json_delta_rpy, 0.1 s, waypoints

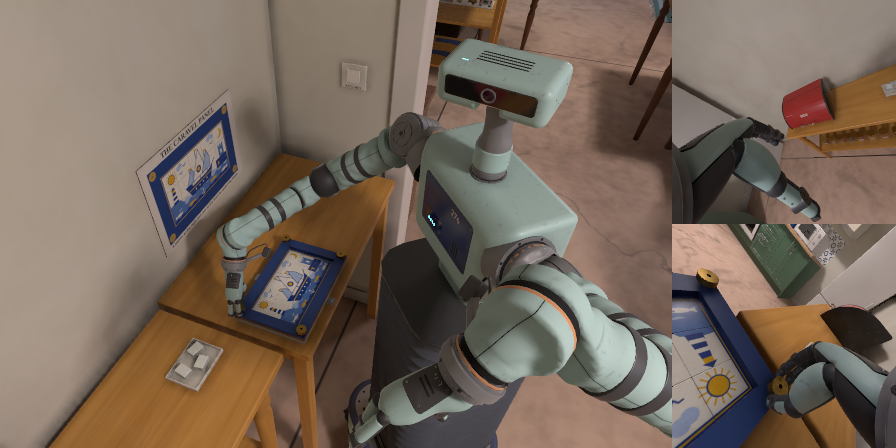R 511 -201 44, -1 -1 -100, 43 90 -1, 18, tips 12 22 104, 18 54 105, 3 52 106. L 377 414 575, 0 0 -100, -100 0 0, 81, tips 13 10 103, 18 -89 104, 3 -90 105. Base. Camera 511 600 1092, -23 -68 -70, -95 31 0

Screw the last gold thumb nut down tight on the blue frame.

{"right": {"position": {"x": 0.3, "y": -0.1, "z": -0.4}, "rotation": {"roll": 0.5, "pitch": -0.1, "yaw": -14.5}, "grip": 0.05, "thumb": {"thumb_x": 1.9, "thumb_y": 7.9, "thumb_z": -1.6}, "index": {"index_x": -0.4, "index_y": -4.0, "index_z": -1.1}, "middle": {"middle_x": 0.7, "middle_y": -4.9, "middle_z": -1.9}}, "left": {"position": {"x": 1.0, "y": 0.8, "z": -0.5}, "rotation": {"roll": 0.0, "pitch": 0.1, "yaw": 0.1}}, "base": {"forward": 0.2, "left": 0.2, "turn_left": 0.0}}
